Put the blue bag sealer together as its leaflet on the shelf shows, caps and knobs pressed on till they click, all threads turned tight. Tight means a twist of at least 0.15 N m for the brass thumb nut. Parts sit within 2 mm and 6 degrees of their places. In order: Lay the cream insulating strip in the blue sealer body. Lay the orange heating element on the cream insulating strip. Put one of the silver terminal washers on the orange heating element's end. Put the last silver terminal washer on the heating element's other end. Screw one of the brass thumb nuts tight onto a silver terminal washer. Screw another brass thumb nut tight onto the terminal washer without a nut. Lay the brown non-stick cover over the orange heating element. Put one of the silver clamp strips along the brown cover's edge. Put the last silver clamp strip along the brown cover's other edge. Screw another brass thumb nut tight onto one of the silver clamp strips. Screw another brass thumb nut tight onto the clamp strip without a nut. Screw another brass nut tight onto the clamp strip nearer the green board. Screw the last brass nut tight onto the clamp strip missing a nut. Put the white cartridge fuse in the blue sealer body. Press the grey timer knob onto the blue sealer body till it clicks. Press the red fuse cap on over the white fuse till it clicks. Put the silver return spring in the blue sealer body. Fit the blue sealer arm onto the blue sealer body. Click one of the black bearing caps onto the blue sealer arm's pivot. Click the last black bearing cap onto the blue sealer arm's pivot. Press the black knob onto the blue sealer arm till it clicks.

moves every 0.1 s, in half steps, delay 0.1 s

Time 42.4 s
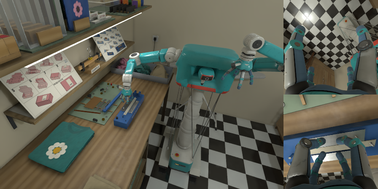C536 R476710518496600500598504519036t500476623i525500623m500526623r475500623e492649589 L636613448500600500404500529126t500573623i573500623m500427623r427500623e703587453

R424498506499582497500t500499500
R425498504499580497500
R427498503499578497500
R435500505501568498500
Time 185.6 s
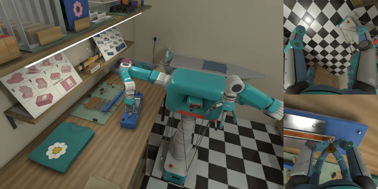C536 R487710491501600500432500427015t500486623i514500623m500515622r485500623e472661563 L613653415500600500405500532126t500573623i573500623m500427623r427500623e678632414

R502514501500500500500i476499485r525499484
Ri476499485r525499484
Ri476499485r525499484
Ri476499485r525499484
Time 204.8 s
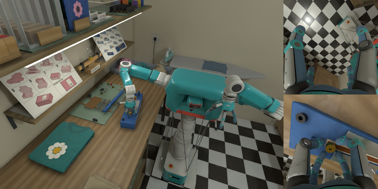C536 R487717492500600502541498591034t500477623i524500623m500524623r476500623e472657562 L613653415500600500405500532126t500573623i573500623m500427623r427500623e678632413

R500498500500392500500
R501496503498392499500
R501496503498390499500
R500498500499390502500e499506502
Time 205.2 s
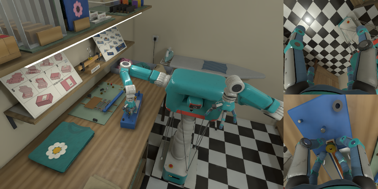C536 R487717491500600501460499592034t500477623i524500623m500524623r476500623e472658562 L613653415500600500405500532126t500573623i573500623m500427623r427500623e678633414

R500498500499390502500
R502498501500390500500e500504504
R501498503500390500500
R499498502500390500500
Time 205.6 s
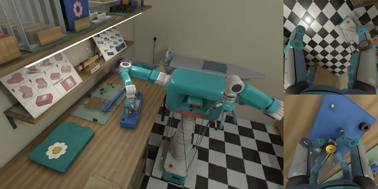C536 R487717491500600500405499532034t500477623i524500623m500524623r476500623e472660562 L613653415500600500405500532126t500573623i573500623m500427623r427500623e678632413

R500498500500390500500e500502500
R500498500500390500500
R501496503500390500500
R501496503500392500500
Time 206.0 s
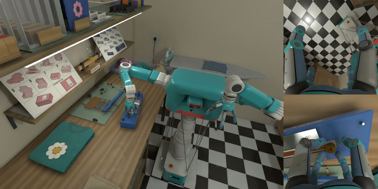C536 R487717491500600500412500452034t500477623i524500623m500524623r476500623e472661563 L613653415500600500405500532126t500573623i573500623m500427623r427500623e678633414

R500498500500390500500e499498502
R500498500500390500500
R502498501500400500500t500504500i496500500m500496500r505500500
R501498503500418500500
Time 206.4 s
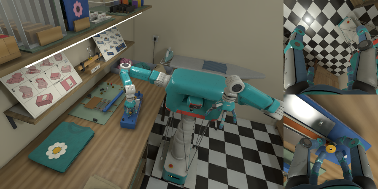C536 R487717491501600500476500403033t500477623i524500623m500524623r476500623e472662563 L613653415500600500405500532126t500573623i573500623m500427623r427500623e678632414

R499498502500444500500t500504500i495500500m500496500r505500500
R500498500500474500500t500504500i495500500m500496500r505500500
Rt500504500i495500500m500496500r505500500
Rt500504500i495500500m500496500r505500500
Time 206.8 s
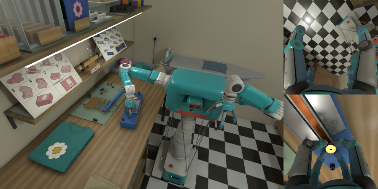C536 R487717491501600500510500400024t500482623i518500623m500519623r482500623e472663562 L613653415500600500405500532126t500573623i573500623m500427623r427500623e678632413

Rt500504500i495500500m500495500r501500500
R501496503500512500500t500499500i500500499m500497500
R501496503500536500500t500505497i491500495m500492496r511500495
R499498502500564500500t500511494i483500491m500484491r519500490
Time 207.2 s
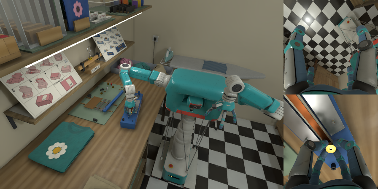C536 R487717491501600500502500400021t500483623i517500624m500517624r482500624e472663563 L613653415500600500405500532126t500573623i573500623m500427623r427500623e678632413

R499498502500590500500t500512494i482500491m500482490r520500490e501494503
R502496501500604500500m500483491r518500490
R502496501500608500500i482500490m500483490r518500489
R501496503500610500500i483500491m500484491r517500490
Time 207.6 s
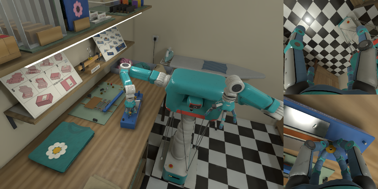C536 R487717491501600500438500421017t500485622i515500623m500516623r485500623e472662563 L613653415500600500405500532126t500573623i573500623m500427623r427500623e678632413

R501496503500610500500e502490501
R501496503500610500500i482500490m500483490r518500490
R501496503500610500500t500512494i480500489m500481489r520500489
R501496503500610500500t500514492i478500487m500479487r522500487
